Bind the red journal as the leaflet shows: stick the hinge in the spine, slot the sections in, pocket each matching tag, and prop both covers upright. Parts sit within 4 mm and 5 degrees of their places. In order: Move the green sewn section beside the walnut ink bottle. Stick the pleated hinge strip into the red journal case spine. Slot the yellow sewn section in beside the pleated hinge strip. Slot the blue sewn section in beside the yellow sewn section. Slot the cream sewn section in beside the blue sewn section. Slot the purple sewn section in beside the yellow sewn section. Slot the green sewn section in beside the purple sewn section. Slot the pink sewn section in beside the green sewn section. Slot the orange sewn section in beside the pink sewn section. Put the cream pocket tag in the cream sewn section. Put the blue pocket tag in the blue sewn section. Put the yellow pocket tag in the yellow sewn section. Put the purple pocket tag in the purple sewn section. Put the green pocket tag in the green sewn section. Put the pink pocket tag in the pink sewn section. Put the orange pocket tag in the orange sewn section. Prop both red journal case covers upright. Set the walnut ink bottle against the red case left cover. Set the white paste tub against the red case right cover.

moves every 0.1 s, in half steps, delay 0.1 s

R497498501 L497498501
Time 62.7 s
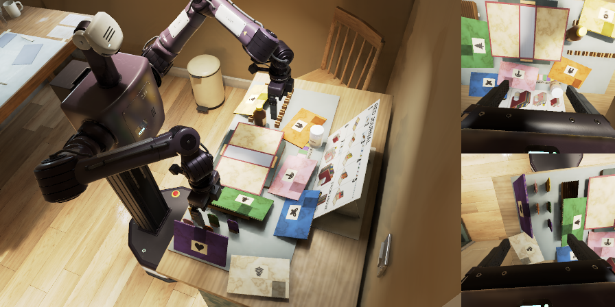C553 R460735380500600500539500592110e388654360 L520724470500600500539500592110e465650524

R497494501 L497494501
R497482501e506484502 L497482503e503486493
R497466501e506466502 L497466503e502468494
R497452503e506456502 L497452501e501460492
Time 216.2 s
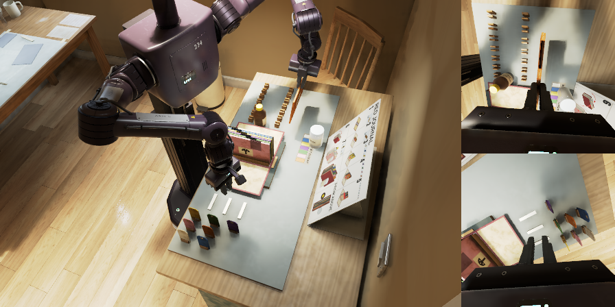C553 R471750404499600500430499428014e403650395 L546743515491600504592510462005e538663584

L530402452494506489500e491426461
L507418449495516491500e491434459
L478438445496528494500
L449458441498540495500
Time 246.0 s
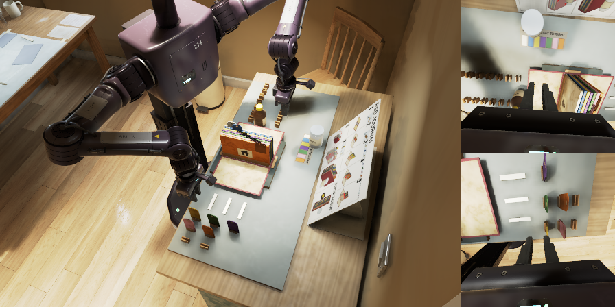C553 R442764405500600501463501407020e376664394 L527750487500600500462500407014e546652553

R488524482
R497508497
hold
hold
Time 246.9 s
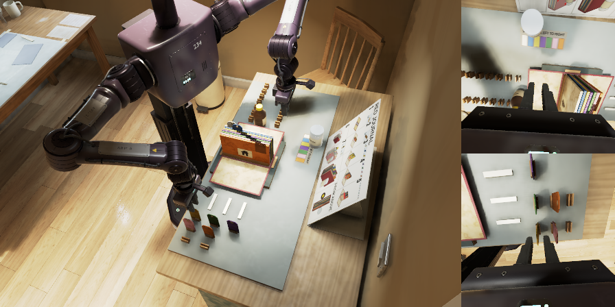C553 R440769401500600500463500407020e372670394 L527750487500600500462500407014e546652553

hold
hold
R499506502
R499516502
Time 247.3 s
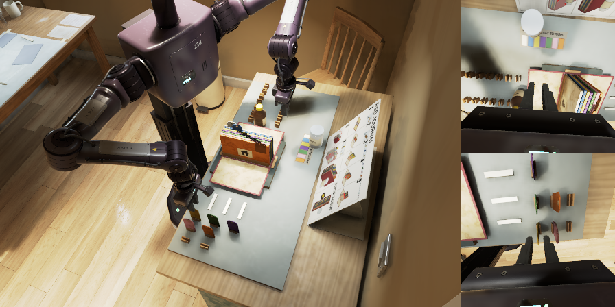C553 R440769401500600500463500407020e373670394 L527750487500600500462500407014e546652553

R499528502
R498538504e511524494
R500536504e509528495
R499526502500502500480e506518496
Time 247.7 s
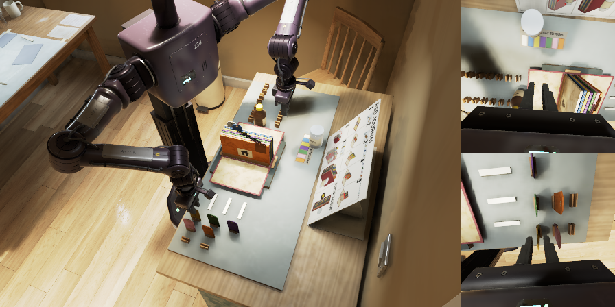C553 R440773401500600500463500407020e374673393 L527750487500600500462500407014e546652553

R499512502
hold
hold
hold
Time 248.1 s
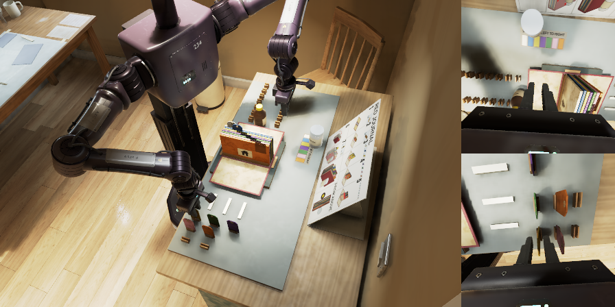C553 R440779402500600500462500408020e375676393 L527750487500600500462500407014e546652553

hold
R500496504
R500484504
R502468505
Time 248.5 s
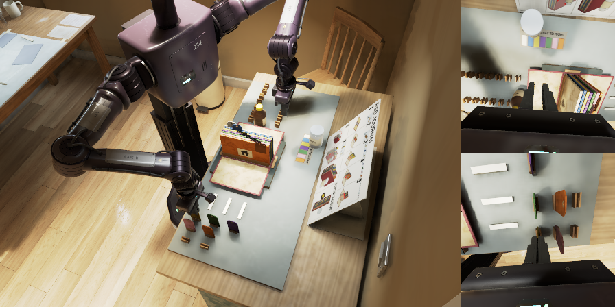C553 R440778401500600500462500408001e375675393 L527750487500600500462500407014e546652553

R504442511
R506416516
R510396522
R517382527e507448503
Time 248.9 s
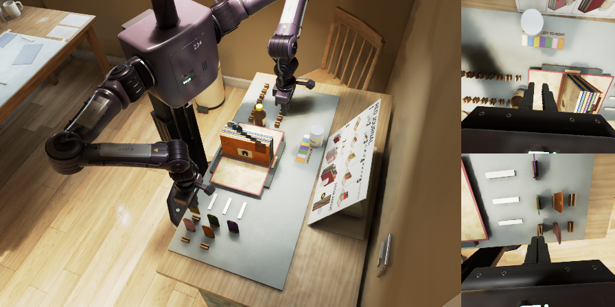C553 R441766403500600500462500407001e372673394 L527750487500600500462500407014e546652553

R522384534e519418506
R527396542e533410510
R536418557e548416510
R545440572e561424509
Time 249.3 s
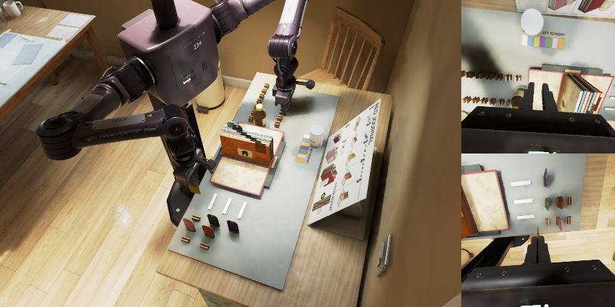C553 R446742410500600500462500407001e375658396 L527750487500600500462500407014e546652553

R556464587e586438509
R565484598e605452508
R570496606e619462512
R571498609e626472522
